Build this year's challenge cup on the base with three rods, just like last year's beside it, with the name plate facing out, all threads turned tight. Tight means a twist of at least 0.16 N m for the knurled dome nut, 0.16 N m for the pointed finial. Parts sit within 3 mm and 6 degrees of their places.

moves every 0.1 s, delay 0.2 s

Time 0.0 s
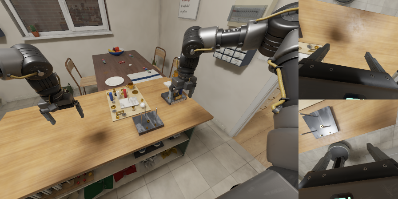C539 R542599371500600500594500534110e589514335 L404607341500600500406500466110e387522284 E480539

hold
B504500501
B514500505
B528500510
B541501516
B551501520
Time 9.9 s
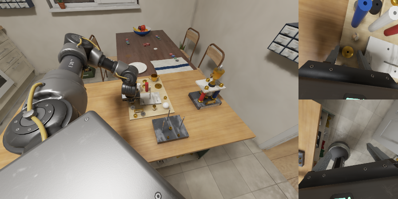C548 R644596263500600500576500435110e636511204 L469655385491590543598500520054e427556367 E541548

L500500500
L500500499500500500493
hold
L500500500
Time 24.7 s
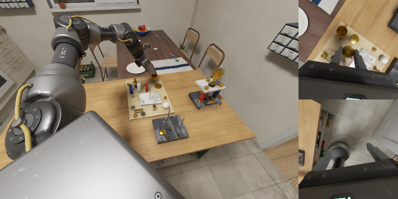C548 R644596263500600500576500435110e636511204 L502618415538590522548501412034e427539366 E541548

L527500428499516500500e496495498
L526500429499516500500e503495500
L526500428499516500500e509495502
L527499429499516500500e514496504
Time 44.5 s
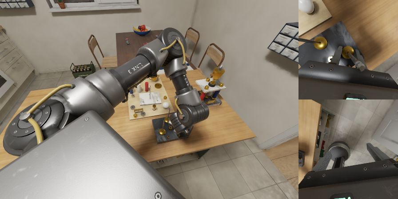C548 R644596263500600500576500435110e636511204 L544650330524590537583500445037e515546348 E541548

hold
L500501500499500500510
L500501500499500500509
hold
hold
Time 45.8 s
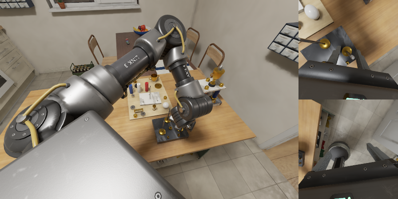C548 R644596263500600500576500435110e636511204 L544635330524590536583500445046e512533348 E541548

L497454508498500502494
L493473520494500504500
L490492532491500506500
L485513545488500508500
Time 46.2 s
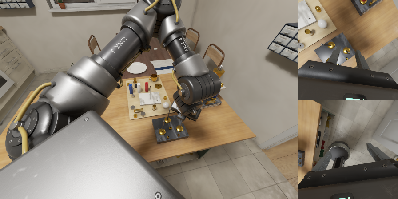C548 R644596263500600500576500435110e636511205 L543618334522591534583500445044e501517350 E541548

L482525552486500509500
L476531551485500510500e453529528
L470531545485500510500e462525520
L460531536485500510500
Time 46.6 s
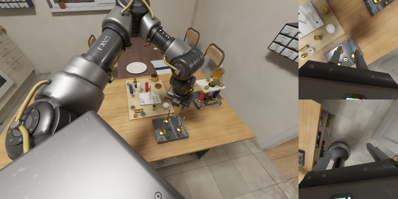C548 R644596263500600500576500435110e636511204 L536625351511598517583500445040e482526362 E541548

L453531529485500510500
L449530524485500509500e465531513
L452527520486500509500
L461522514490500507500
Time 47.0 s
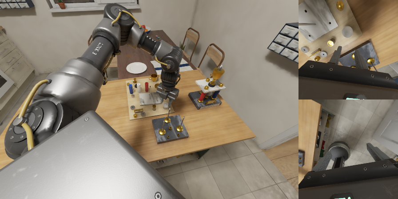C548 R644596263500600500576500435110e636511204 L517639365496600494583500445040e468536368 E541548

L475514509493501505500
L487507503
L496502501499500501500
hold
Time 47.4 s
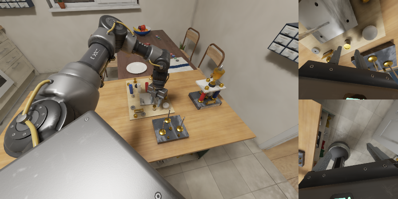C548 R644596263500600500576500435110e636511204 L508644368491598485583500444040e463542370 E541548

hold
L500506501e499508501
L500511500e500516501
L500515500e499516502
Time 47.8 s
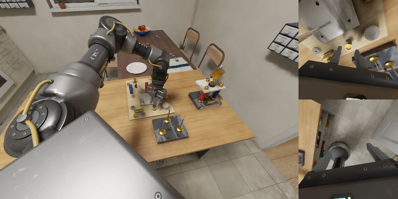C548 R644596263500600500576500435110e636511204 L508645368491599486583500444040e463543370 E541548

L500512500e500511501
L499508500
hold
hold
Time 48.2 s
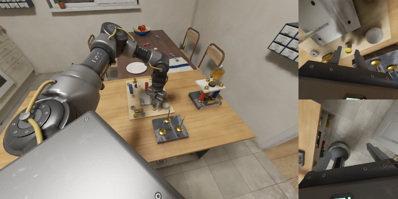C548 R644596263500600500576500435110e636511204 L508649368491598485583500445040e463547370 E541548

L500500500500500500493
hold
hold
L500500500500500500493
hold
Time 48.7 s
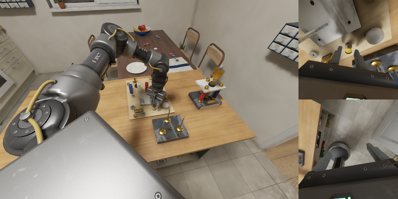C548 R644595263500600500576500435110e636511204 L508649368491598485583500445033e463547371 E541548

L500500499500500500493
hold
L500500500500500500493
hold
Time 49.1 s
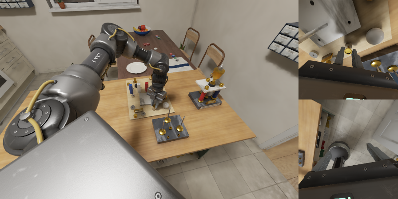C548 R644595263500600500576500435110e636511204 L508649368491598485583500445023e463547371 E541548

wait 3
L500491500
L500481500
L500464500
L501453498500501500500
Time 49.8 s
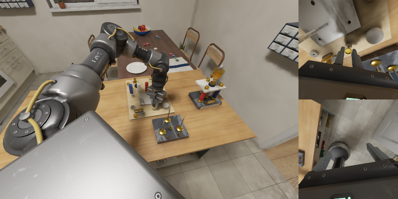C548 R644595263500600500576500435110e636511204 L508644368491599486583500445023e462545370 E541548

L504446493500506500500
L508447485500513501500
L516452472500527501500e522456488
L523459459500539501500e536453483
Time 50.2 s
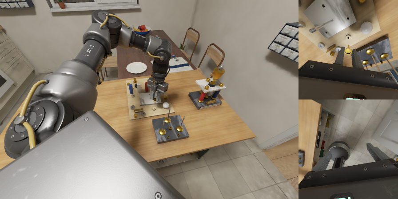C548 R644595263500600500576500435110e636511204 L510627366490599487579500439023e461534369 E541548

L529464449500548501500e544456479
L530467445499551501500e546464476
L531467445499552500500
L529471448499550500500
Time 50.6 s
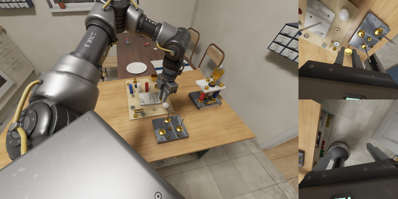C548 R644596263500600500576500435110e636511204 L521611346483598496524501403023e475518362 E541548

L524485456499542500500
L518502466500532500500
L511524481500518500500
L505539493499508500500
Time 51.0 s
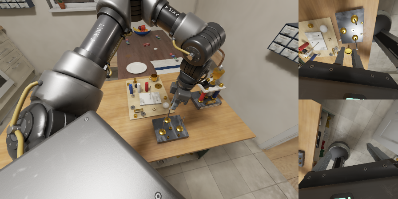C548 R644596263500600500576500435110e636511204 L529606331483598505475500403023e491510352 E541548

L501549500e517533507
L500551501
L499550500
L500545499
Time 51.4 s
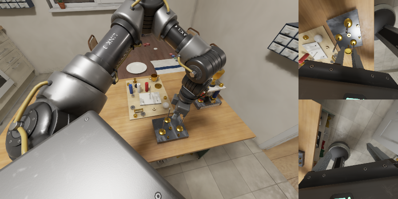C548 R644596263500600500576500435110e636511204 L530625329483598505468499405023e499521353 E541548

L500535500e507533506
L500525500
L499512500
L499504500
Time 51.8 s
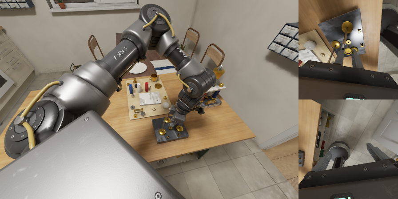C548 R644596263500600500576500435110e636511204 L530638329483598505468499405023e502534356 E541548

hold
hold
hold
hold
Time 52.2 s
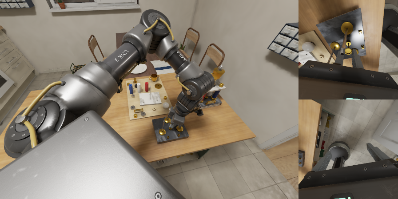C548 R644596263500600500576500435110e636511204 L530638329483598505468500405023e502535356 E541548

L499502500
L499503500
L499504500
L500503501
L500503500
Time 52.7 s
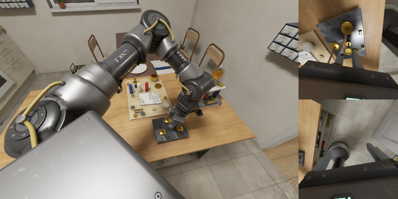C548 R644596263500600500576500435110e636511204 L530639329483598505469500405023e502536356 E541548

L500503500
L500503500
L500503500
L500504500
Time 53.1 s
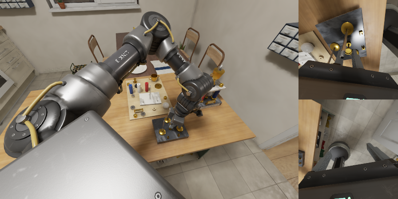C548 R644596263500600500576500435110e636511204 L530640329483598505469500405023e502537356 E541548

L500504500
L500505500
L500505500
L500506500
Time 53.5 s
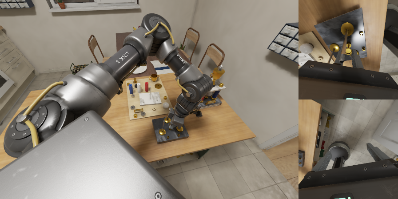C548 R644596263500600500576500435110e636511204 L530642329483598505469499405023e503538356 E541548

L500505500
hold
hold
hold
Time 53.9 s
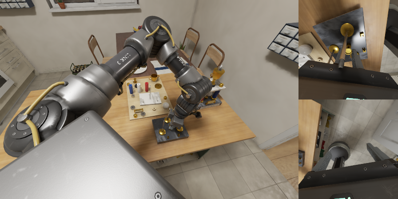C548 R644596263500600500576500435110e636511204 L530644329483598505469500405023e503540356 E541548

L499501500500500500510
hold
hold
L500500500
L500495500
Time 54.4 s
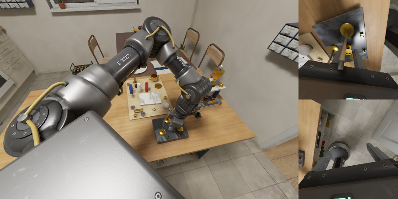C548 R644596263500600500576500435110e636511204 L530644329483598505468500405033e503540356 E541548

L500487500
L500474500
L500459500
L497452502500499499500
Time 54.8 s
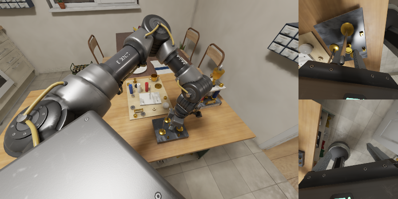C548 R644596263500600500576500435110e636511204 L530638329483598505468500405033e502536356 E541548

L490454506500497499500
L478469514500494498493
L465488524499489497500e450490519
L453505533499485496493e436504525
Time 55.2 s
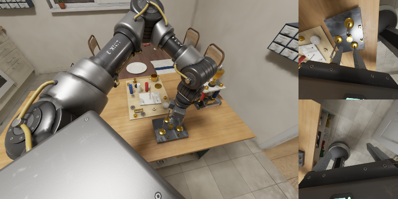C548 R644596263500600500576500435110e636511204 L527623332485599505472500404032e493524358 E541548

L447515539498483495493e426513525
L444519540499483494500
L443519539500483494500
L444520538500483494500
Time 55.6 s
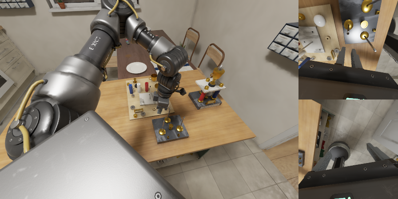C548 R644596263500600500576500435110e636511204 L508627345491600500492500400019e466528367 E541548

L447521536500483495500
L455525532501486496500
L466530524501489497500e455530496
L480530514501494498500
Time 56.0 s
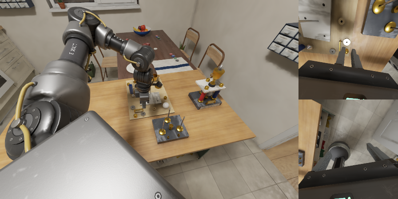C548 R644596263500600500576500435110e637511204 L488635359498600499514499401019e436538368 E541548

L492525506
L499516501e499514501
hold
hold
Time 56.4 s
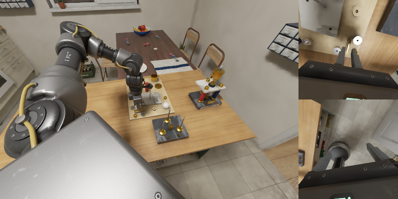C548 R644596263500600500576500435110e636511204 L482646362500600500520500402019e429546368 E541548

hold
L500500500
L500501501
L500508502
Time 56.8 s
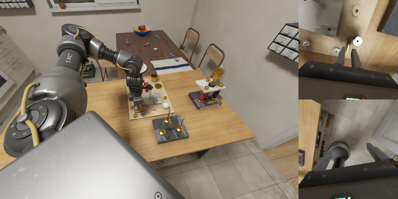C548 R644596263500600500576500435110e636511204 L482646363500600500520500402019e429547368 E541548

L499515503
L499518502
L500516501
L500510500e501510501
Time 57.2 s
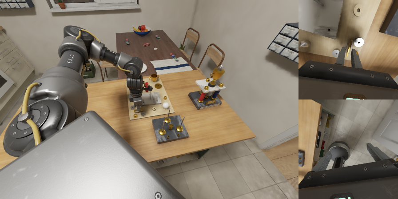C548 R644596263500600500576500435110e636511204 L482650363500600500520500402019e430550368 E541548

hold
hold
L499500500500500500481
hold
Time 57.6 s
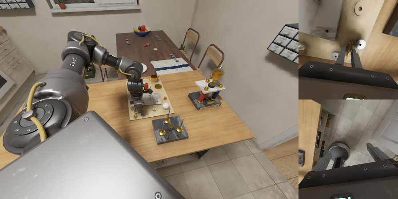C548 R644598263500600500576500435110e637512204 L482654363500600500520500402019e430554368 E541548

hold
hold
hold
hold
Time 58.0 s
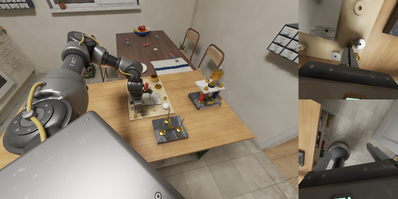C548 R644597263500600500576500435110e637512204 L482654363500600499519499402002e430554368 E541548

hold
L500500502501500500500
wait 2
L500492502
L500483502
L501468501
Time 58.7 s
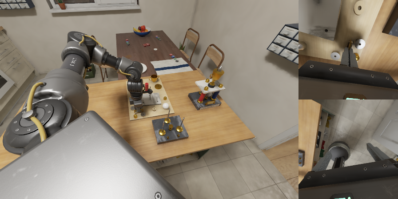C548 R644597263500600500576500435110e637512204 L482653363500600499519499402002e430553368 E541548

L502457500
L509453492
L517455484
L530462473e534469504
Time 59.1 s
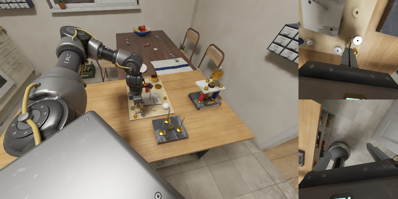C548 R644597263500600500576500435110e637512204 L483639362501600500520500402002e428546367 E541548

L539467464e549463504
L545471458e558464503
L546473456e561470499
L546473456e563473494
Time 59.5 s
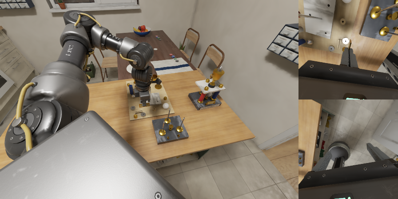C548 R644597263500600500576500435110e637512204 L496626350500600501520501402002e444534368 E541548

L546473456e563473489
L546473456e561473485
L546474456e559475481
L545477458e555478478
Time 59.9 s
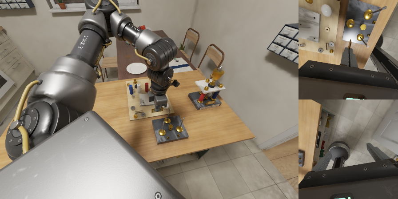C548 R644597263500600500576500435110e637512204 L514615334500600501520501402002e468523365 E541548

L540484462e549484478
L531499471e541496483
L519516481
L509532492
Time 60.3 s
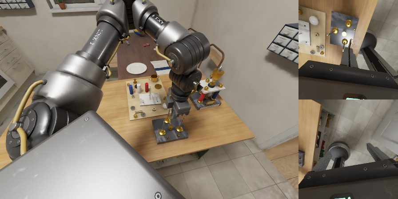C548 R644597263500600500576500435110e636512204 L530609319500600501520501402002e488517357 E541548

L503542498
L500548501
L500548500
L500545500500499500500e512536502
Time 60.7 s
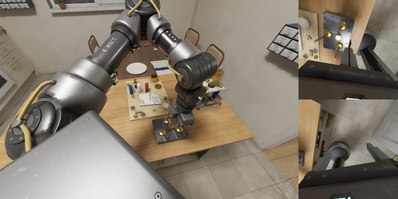C548 R644597263500600500576500435110e637512204 L532624317500600500520500402002e496529357 E541548

L499541500
L499532500
L499521500
L500510500
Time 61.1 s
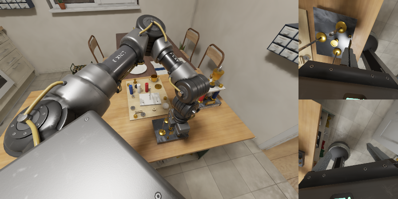C548 R644597263500600500576500435110e637512204 L532640317499600500520500402002e499542359 E541548

hold
hold
hold
hold
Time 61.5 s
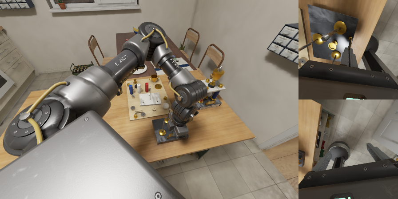C548 R644597263500600500576500435110e637512204 L532643317500600500520500402002e500544359 E541548

L500501501
L500502501
L500504500500501500500
L500505500
L499505500
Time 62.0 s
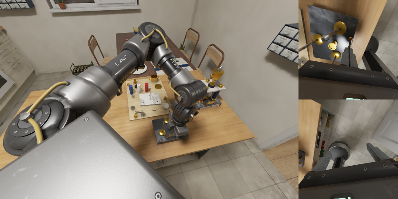C548 R644597263500600500576500435110e637512204 L532643317500600500520500402002e500545359 E541548

L499505500
L500505500
L500506500
L500506500
